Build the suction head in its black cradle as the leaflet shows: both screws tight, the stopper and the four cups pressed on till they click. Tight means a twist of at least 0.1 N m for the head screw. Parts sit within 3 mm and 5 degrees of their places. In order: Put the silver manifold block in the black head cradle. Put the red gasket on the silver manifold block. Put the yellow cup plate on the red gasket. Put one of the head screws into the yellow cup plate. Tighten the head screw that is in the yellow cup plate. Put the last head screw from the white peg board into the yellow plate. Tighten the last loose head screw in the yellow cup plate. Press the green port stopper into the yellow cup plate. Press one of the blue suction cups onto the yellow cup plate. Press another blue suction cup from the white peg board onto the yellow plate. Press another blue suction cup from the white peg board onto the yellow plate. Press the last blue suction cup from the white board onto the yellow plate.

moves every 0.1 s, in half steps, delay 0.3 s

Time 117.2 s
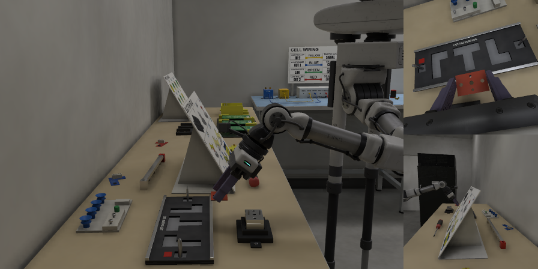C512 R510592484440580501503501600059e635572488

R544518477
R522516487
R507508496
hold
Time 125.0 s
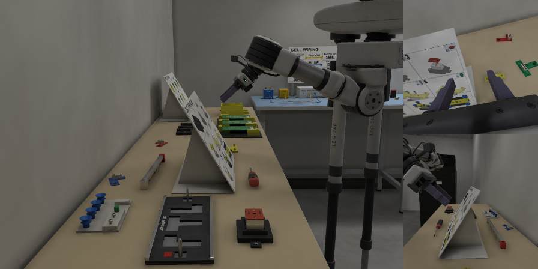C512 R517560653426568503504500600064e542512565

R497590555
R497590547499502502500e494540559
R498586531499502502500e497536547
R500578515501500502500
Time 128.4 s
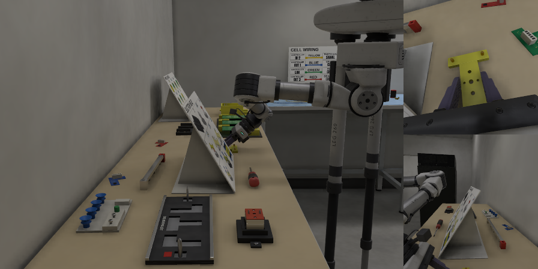C512 R516608670424565502503500600040e536536588

R530406490498518493500
R544404483496524491500
R549404480496524491500
R550406477498522493500e506476435
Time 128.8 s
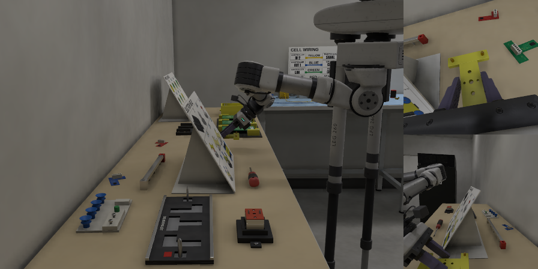C512 R520591669426567509512500599040e538524581

R544412462498522493500e506490425
R534418445498520491500
R520426427500508494500
R510438413499492498500
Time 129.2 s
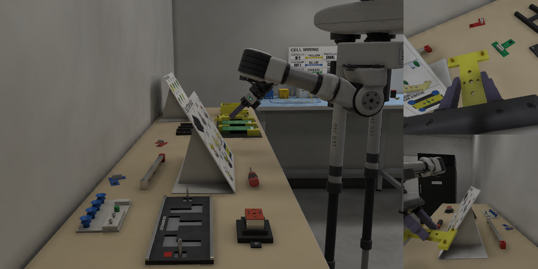C512 R530570663433572520529501596040e540517567

R498450404498478499500
R490458395498468499500
R483466389500466500500
R480472386500468500500
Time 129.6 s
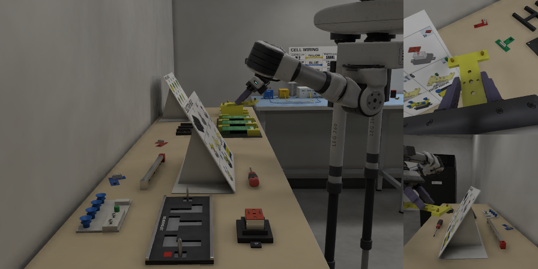C512 R533556646434573518527500596040e546511548

R478476386500468500500
R478478386500468500500
R477478388499470502500e557498420
R475478387499470502500e563498424
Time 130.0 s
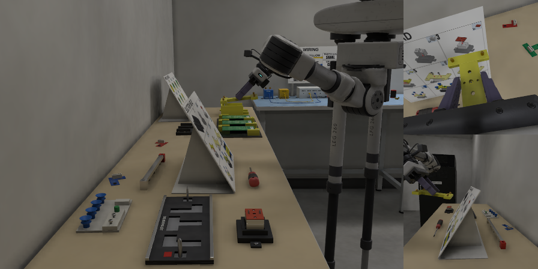C512 R529549621432573502503500600040e554509531

R477478388500470500500
R477478388500470500500
R480480386498470501500
R482482387498472501500
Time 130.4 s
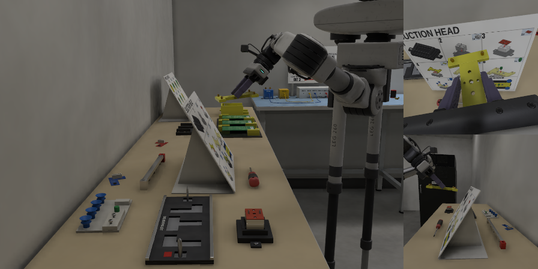C512 R525545597433573488482500598040e568510514

R483488387500470500500
R484494386500470500500
R488502385499470502500e569508459
R492512386499468502500e568506465
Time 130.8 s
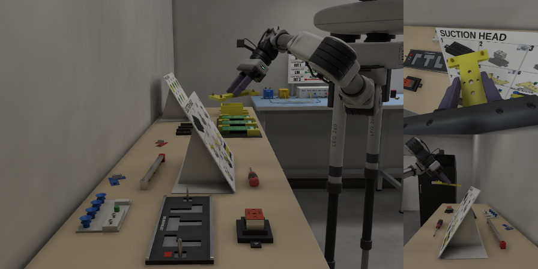C512 R521541572437573473461500592040e582513502

R496520389498466501500e556510472
R498528389495464503500
R501538392495464503500e554496484
R504544395495464503500e555482490
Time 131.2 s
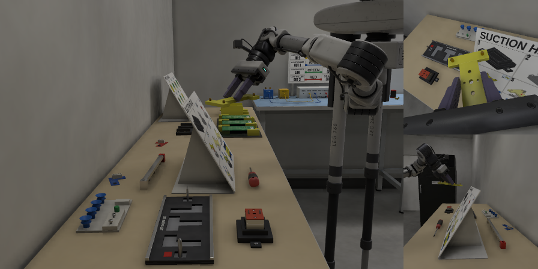C512 R519543547445572458440500580040e596515494

R507550398495466503500e544494489
R510556403498466501500
R510560405498466501500
R512560406497468503500
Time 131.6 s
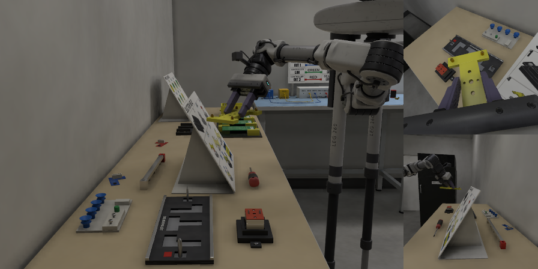C512 R520553524457569442421501561040e606515491

R514560406495468503500
R513560408496466501500
R511562408498466501500
R511562410497468503500
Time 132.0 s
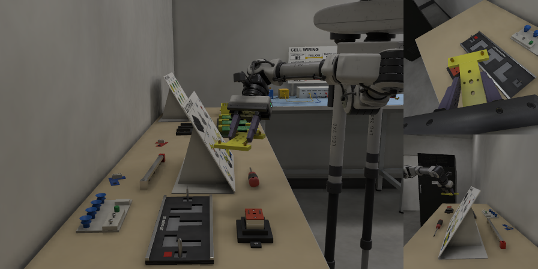C512 R522566503472567432408501539040e611520488

R510558420497468503500e495520496
R509552432496470501500e482500503
R506548450498480501500e487500503
R503544466499490502500
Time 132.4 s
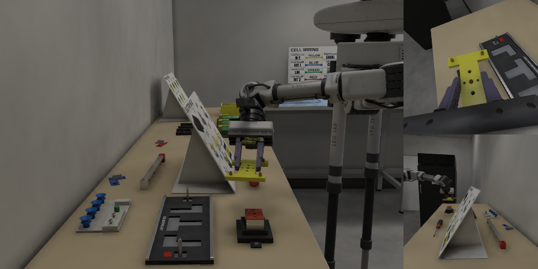C512 R525580483489566425401500515040e612526487

R501542482
R500536492
R500522500
hold
